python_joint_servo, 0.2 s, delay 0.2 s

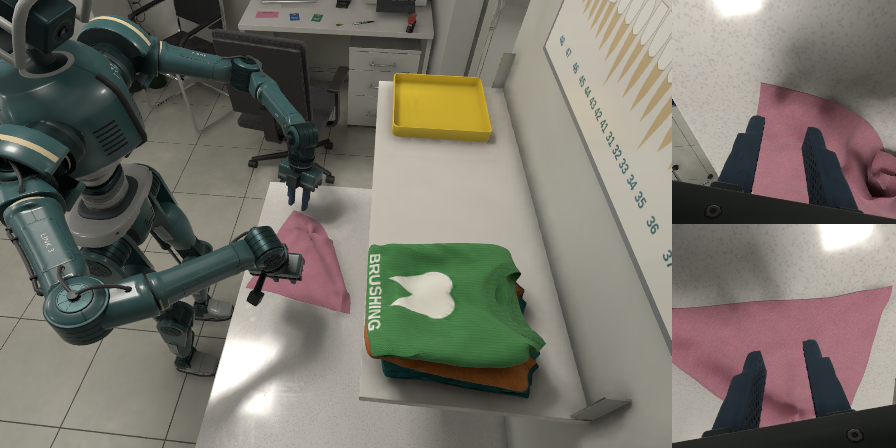R joints 80 52 -91 90 -86 69 -49, 508 -234 996, 5 26 -97, -100 8 -4, 31. L joints 71 17 -80 73 -96 81 -61, 503 24 966, -10 -22 -97, 91 -41 -1, 31. Torso joints 506. Base. Camera 663 -710 1813, -5 62 -78, 100 7 0
right.servo_j([1.402, 0.900, -1.595, 1.578, -1.502, 1.212, -0.857])
right.gripper.move(0.031)
left.servo_j([1.235, 0.304, -1.405, 1.278, -1.678, 1.419, -1.059])
left.gripper.move(0.031)
torso.move(0.506)
base.move(0.000, 0.000, 0.000)

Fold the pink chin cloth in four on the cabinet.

right.servo_j([1.380, 0.969, -1.627, 1.794, -1.600, 1.191, -0.602])
left.servo_j([1.230, 0.293, -1.422, 1.287, -1.703, 1.413, -1.027])
